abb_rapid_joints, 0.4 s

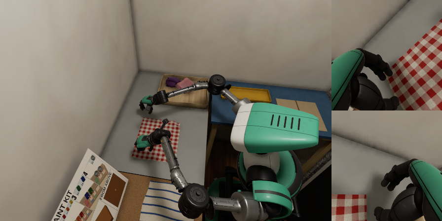R joints 123 47 -104 82 60 -70 69, 720 -302 877, 10 -6 -99, 88 -45 12, 38, tips 15 20 124, 23 73 126, 6 73 125, -10 40 66, -22 39 60. L joints 125 18 -102 84 74 -65 63, 651 -25 877, 0 -1 -100, -99 15 -1, 38, tips 15 -21 124, 24 -73 126, 6 -73 125, -10 -40 66, -22 -39 60. Torso joints 113. Base. Camera 415 575 1861, 14 -67 -73, -98 -20 0
T_ROB_R: MoveAbsJ [123.1,47.1,-104.0,82.4,60.0,-69.5,69.1], vmax, fine, tool0;
T_ROB_R: g_MoveTo 37.9;
T_ROB_R: Set_thumb [15.1,20.5,124.3];
T_ROB_R: Set_index [23.4,73.4,125.6];
T_ROB_R: Set_middle [6.4,73.5,125.1];
T_ROB_R: Set_ring [-9.7,40.4,66.1];
T_ROB_R: Set_little [-21.6,39.4,59.8];
T_ROB_L: MoveAbsJ [125.0,18.4,-102.1,83.6,74.1,-65.2,63.1], vmax, fine, tool0;
T_ROB_L: g_MoveTo 37.6;
T_ROB_L: Set_thumb [14.8,-20.5,124.5];
T_ROB_L: Set_index [23.7,-73.0,125.5];
T_ROB_L: Set_middle [6.2,-73.2,125.3];
T_ROB_L: Set_ring [-10.1,-39.9,65.8];
T_ROB_L: Set_little [-21.7,-39.2,59.7];
Set_torso [112.9];
Set_base [0.0,0.0,0.0];

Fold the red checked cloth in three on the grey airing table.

T_ROB_R: MoveAbsJ [122.6,54.2,-101.1,87.7,67.7,-62.8,50.7], vmax, fine, tool0;
T_ROB_R: g_MoveTo 37.8;
T_ROB_R: Set_thumb [14.9,20.5,124.2];
T_ROB_R: Set_index [23.4,73.5,125.6];
T_ROB_R: Set_middle [6.3,73.2,125.8];
T_ROB_R: Set_ring [-9.8,39.8,65.8];
T_ROB_R: Set_little [-21.4,39.4,59.9];
T_ROB_L: Set_thumb [14.9,-20.1,124.5];
T_ROB_L: Set_index [23.6,-72.4,125.5];
T_ROB_L: Set_middle [6.2,-72.6,125.2];
T_ROB_L: Set_ring [-10.2,-39.8,65.8];
T_ROB_L: Set_little [-21.4,-39.0,59.6];
Set_base [0.1,0.0,0.0];
